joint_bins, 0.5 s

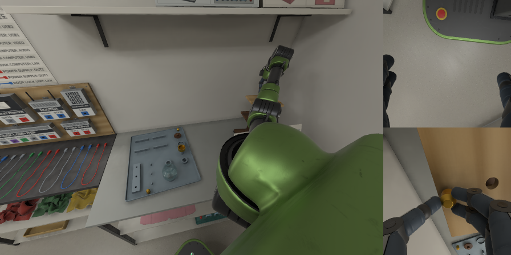R joints 76 81 43 15 -86 159, 294 -942 1127, 0 -1 -100, -63 78 0, 11, tips 0 -15 145, 12 14 146, -12 12 146. L joints 0 -55 130 0 -108 0, 74 220 619, 13 0 -99, -99 0 -13, 126, tips 0 75 145, 12 -74 147, -12 -74 147. Torso joints 478. Base. Head -47 41. Camera 88 -65 1492, 52 -55 -65, -73 -68 0

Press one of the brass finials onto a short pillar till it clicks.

128 125 130 128 129 128 1 128 128 128 128 127 127 128 127 127 127 128 128 128 128 129 255 128 128 128 128 128 128 128 128 128 128 128 128 128 128 128
